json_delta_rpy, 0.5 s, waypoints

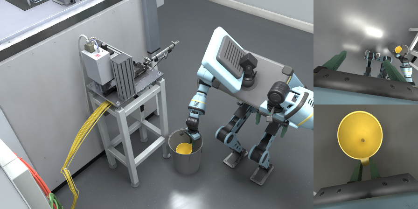R 228 -343 201, 6 2 -100, -27 -96 -4, 21. L 391 232 901, 0 0 -100, 0 -100 0, 110. Camera 1387 599 1986, -49 -54 -68, -69 72 -8

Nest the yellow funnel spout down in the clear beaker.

{"right": {"position": {"x": -3.4, "y": 1.0, "z": -47.2}, "rotation": {"roll": 0.0, "pitch": 0.0, "yaw": -0.1}, "grip": 0.11}, "left": {"position": {"x": 0.1, "y": -0.1, "z": -0.1}}}
